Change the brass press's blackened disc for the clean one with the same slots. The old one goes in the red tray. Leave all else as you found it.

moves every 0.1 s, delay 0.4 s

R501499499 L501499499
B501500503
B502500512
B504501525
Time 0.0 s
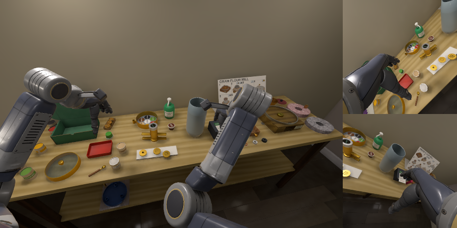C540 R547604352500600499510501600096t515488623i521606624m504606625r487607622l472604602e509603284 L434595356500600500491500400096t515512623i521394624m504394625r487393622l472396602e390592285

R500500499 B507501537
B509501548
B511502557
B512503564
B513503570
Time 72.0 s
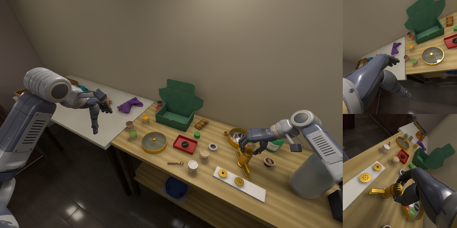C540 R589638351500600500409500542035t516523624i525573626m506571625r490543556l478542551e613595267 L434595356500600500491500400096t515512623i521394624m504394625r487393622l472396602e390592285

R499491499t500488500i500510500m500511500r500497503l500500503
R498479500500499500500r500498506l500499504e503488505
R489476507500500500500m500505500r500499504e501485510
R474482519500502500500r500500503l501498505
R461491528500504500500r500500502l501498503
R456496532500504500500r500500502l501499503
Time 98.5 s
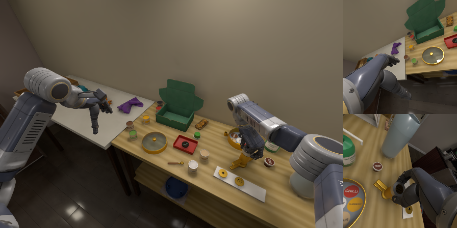C540 R588639351501600501556500417040t516518625i524572625m506572625r490542556l478542551e588578300 L434595356500600500491500400096t515512623i521394624m504394625r487393622l472396602e390592285

R500498498500457500500t499495500r500498506l501498505
R500498498501447500500i499505500l500498504e530490481
R500499499501445500500t499501500l501498504e532485477
R500500499500445500500r500500502l501498503
R499500499500445500500r500500502l501499503e531485471
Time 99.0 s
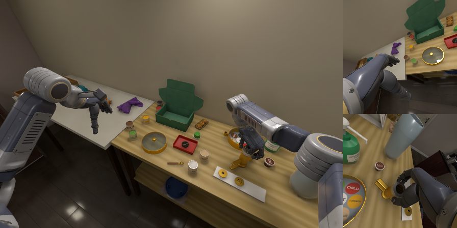C540 R588639351500600501575501434054t516511624i525580625m506580625r490541557l478541551e594575296 L434595356500600500491500400096t515512623i521394624m504394625r487393622l472396602e390592284

R499499498500445500500r500500502
R499498498500445500500r500500502e530485463
R500499499501445500500r500500502l500500501
R500499499501447501500e523490460 Le501501501
R500498499501453501500l500501501e515486469
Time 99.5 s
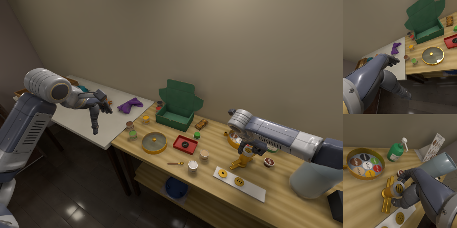C540 R588639351499600500598501521057t515511624i524583625m506582625r490540563l479538557e608569285 L434595356500600500491500400096t515512623i521394624m504394625r487393622l472396602e390592284

R500499500501460500500e508484480
R500499500501465500500
R501498501501469501500
R501498501501471501500
R502499500501472500500
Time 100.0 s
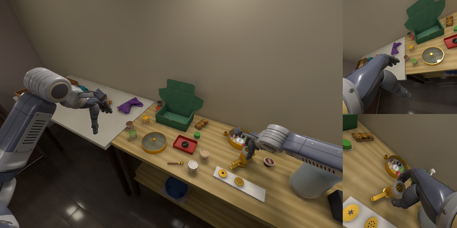C540 R588639351500600499535502594057t515511624i524583625m506582625r490540566l479539559e621562265 L434595356500600500491500400096t515512623i521394624m504394625r487393622l472396602e390592285

R501499500501472499500
R500499500500469499500e500546496
R499499500500465500500e494557502
R500500499501462500500e488550511
R500501499501457499500
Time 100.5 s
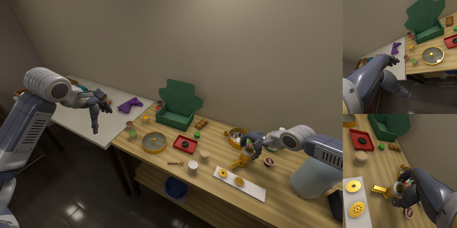C540 R588639351500600499472501596057t515511624i524583625m506582625r490540566l479539559e624565258 L434595356500600500491500400096t515512623i521394624m504394625r487393622l472396602e390592285

R500501498500451499500
R500500499500446499500
R500500499500446499500
R499499499500463499500e474488540
hold
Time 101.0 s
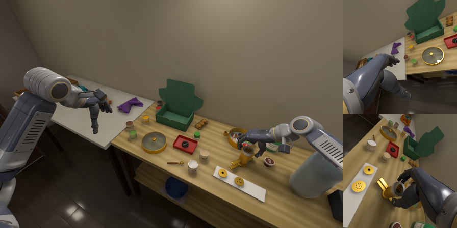C540 R588639351500600499421501561057t515511624i524583625m506582625r490540566l479539559e619584262 L434595356500600500491500400096t515512623i521394624m504394625r487393622l472396602e390592285

R501499498500497499500
hold
hold
R500500500500501500500t500503500i500497500m500498500
R500499500501501500500t500511500i500489500m500489500
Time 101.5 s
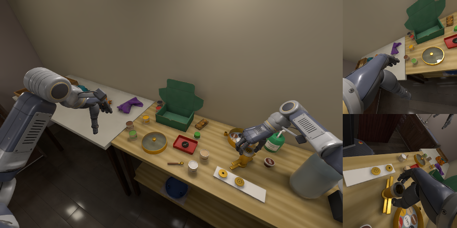C540 R588639351500600499400500493057t515511624i524583625m506582625r490540566l479539559e608581282 L434595356500600500491500400096t515512623i521394624m504394625r487393622l472396602e390592284

R500499500t500512500i500488500m500488500
Rt500504500i500498500m500499500
R500499499500501500500t501517497i499493499m500494498r500500498l500500499
R501500499500505500500t503534490i498485496m500486495r500500497l500500497
R500501499500523500500t504542483i498478494m499480492
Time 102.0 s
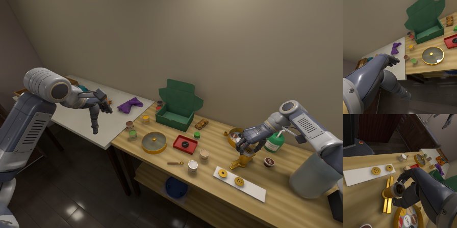C540 R588639351500600500400500493050t515514624i524579625m506579625r490540566l479539559e608581282 L434595356500600500491500400096t515512623i521394624m504394625r487393622l472396602e390592285

R500502499500542500500t504540484r500500497l501500497e526509458
R500503498500551500500t505542483i497475493m499477492r500500497
R500503499500553501500l501501498
R500503499500547501500r500500497l500501498e515499465
R500503499500541500500t505540484i497477494m501479493l500500498
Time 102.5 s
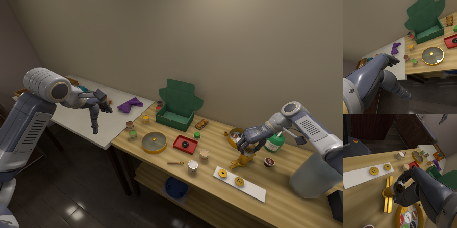C540 R588639352501600500401501517038t515522624i525575625m506575624r490540563l479539557e615583272 L434595356500600500491500400096t515512623i521394624m504394625r487393622l472396602e390592285

R500503499500538500500t505538486i497478495m501481494r500501497l500500498e509483486
R499503498500536501500t504536487i497480495m500482494l500501498e506486491
R499504498500535501500t504534488i497481495m500483494
R499504498499534500500t504531490i497482495m500484495r499501499l500501499
R499504498499536500500t504530491i498482496l500501499
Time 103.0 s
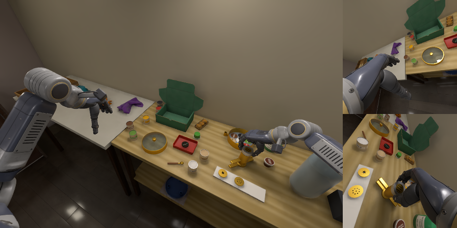C540 R588640352501600499450501587038t515521624i525574625m506574625r490540559l479540553e623580256 L434595356500600500491500400096t515512623i521394624m504394625r487393622l472396602e390592285

R500504498499539500500r499501499
R500504499499542500500t504532490r500501499
R500504499499548499500e483513534
R501504499499553499500t505534488i497481495m500483495r500501499e477511542
R501504499499556500500t505536487m499482494e470513546
